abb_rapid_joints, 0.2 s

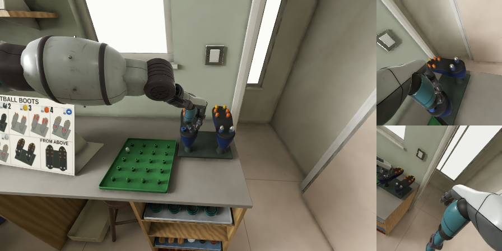R joints 105 82 -17 124 -84 109 -142, 467 -435 469, 0 0 -100, 100 0 0, 119, tips 21 -14 152, 30 130 154, 6 130 155. L joints 139 42 -107 116 71 -48 46, 705 0 173, 5 -4 -100, -77 63 -7, 0, tips 19 -42 152, 25 -67 153, 9 -56 78. Torso joints 369. Base. Head 3 36. Camera 241 3 515, 81 4 -59, 5 -100 0
T_ROB_R: MoveAbsJ [105.2,82.4,-17.4,124.0,-84.4,109.3,-141.7], vmax, fine, tool0;
T_ROB_R: g_MoveTo 119.0;
T_ROB_R: Set_thumb [21.3,-13.6,151.9];
T_ROB_R: Set_index [29.9,129.6,153.6];
T_ROB_R: Set_middle [5.7,130.3,154.5];
T_ROB_L: MoveAbsJ [139.5,41.6,-106.8,116.3,71.0,-47.6,46.3], vmax, fine, tool0;
T_ROB_L: g_MoveTo 0.0;
T_ROB_L: Set_thumb [19.1,-42.1,152.2];
T_ROB_L: Set_index [25.3,-67.5,152.8];
T_ROB_L: Set_middle [9.0,-56.2,78.3];
Set_torso [369.1];
Set_base [0.0,0.0,0.0];
Set_head [3.0,36.0];

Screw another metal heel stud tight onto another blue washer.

T_ROB_R: MoveAbsJ [105.6,81.7,-17.6,124.0,-84.7,109.8,-141.4], vmax, fine, tool0;
T_ROB_R: Set_thumb [21.2,-13.5,151.9];
T_ROB_R: Set_index [30.0,129.5,153.6];
T_ROB_L: MoveAbsJ [139.5,42.0,-106.9,115.8,70.8,-47.6,46.1], vmax, fine, tool0;
T_ROB_L: Set_thumb [19.2,-41.8,152.1];
T_ROB_L: Set_index [25.3,-68.5,152.8];
T_ROB_L: Set_middle [9.1,-56.2,78.2];
